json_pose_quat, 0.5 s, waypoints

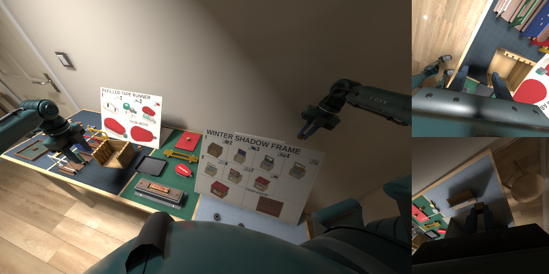R 408 -554 207, 5 21 -98, -73 -66 -18, 15. L 598 351 176, -1 0 -100, 96 -29 -1, 54. Base. Head -17 43. Camera 109 -24 609, 70 -21 -68, -29 -96 0
{"right": {"position": [0.408, -0.554, 0.207], "rotation": [0.108, -0.911, 0.397, 0.020], "gripper": 0.015}, "left": {"position": [0.598, 0.351, 0.176], "rotation": [0.002, -0.803, -0.596, 0.002], "gripper": 0.054}, "base": [0.000, 0.000, 0.000], "head": [-0.295, 0.751]}

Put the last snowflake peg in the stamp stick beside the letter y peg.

{"right": {"position": [0.435, -0.458, 0.301], "rotation": [0.108, -0.913, 0.392, 0.020], "gripper": 0.009}, "left": {"position": [0.597, 0.351, 0.177], "rotation": [0.000, -0.806, -0.592, 0.004]}}
